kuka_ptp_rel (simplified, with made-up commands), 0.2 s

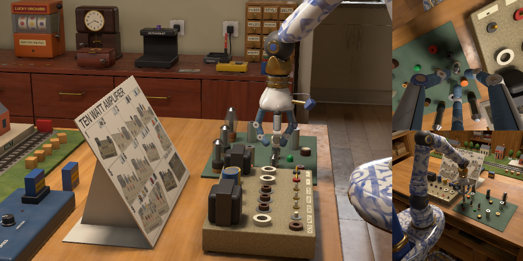R joints -12 16 -27 124 11 43 -59, 415 -73 100, 0 1 -100, 80 60 1, 31, tips 0 -23 147, 20 12 146, -20 11 146. Torso joints 508. Base. Camera 341 1435 594, 17 -94 -30, -98 -18 0

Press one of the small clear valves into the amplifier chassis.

PTP_REL {A1 0.80, A2 0.91, A3 0.19, A4 0.14, A5 0.75, A6 -0.92, A7 -1.20}
GRIP(30.9)
